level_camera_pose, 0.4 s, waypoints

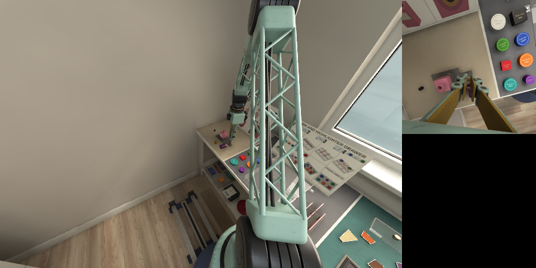R 240 729 818, 0 100 0, 11 0 -99, 9. Camera 824, 0 65 76, 100 0 0
R560682454500600500511500401009

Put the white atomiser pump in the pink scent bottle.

R559664456500600500515500401000
